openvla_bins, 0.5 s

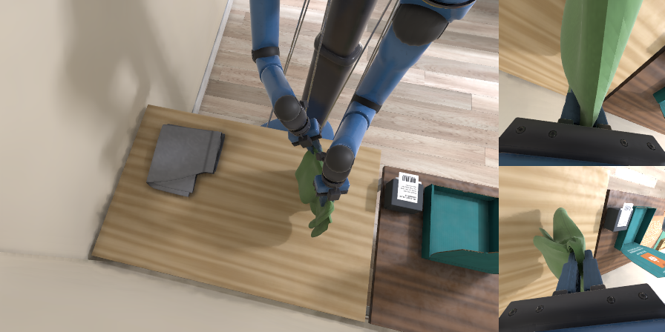R 225 -60 1059, 52 48 71, 85 -26 -45, 12. L 248 114 1019, 3 60 80, 100 -9 3, 12. Base. Camera 1280, -2 -33 -94

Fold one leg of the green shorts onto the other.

136 112 133 130 124 122 16 142 113 132 129 125 121 26 128 128 128
